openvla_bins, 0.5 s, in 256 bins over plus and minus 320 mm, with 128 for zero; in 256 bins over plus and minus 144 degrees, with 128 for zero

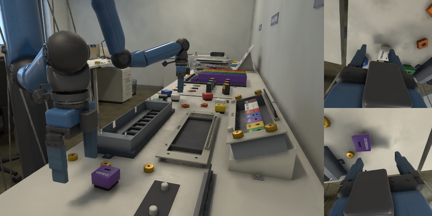R -175 113 510, -1 96 27, -28 26 -92, 94. L 99 -103 1319, -1 96 27, -12 27 -96, 66. Base. Camera 1118, 2 -96 -27

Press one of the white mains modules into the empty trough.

128 128 128 128 128 128 255 127 128 127 128 128 128 179 128 128 128
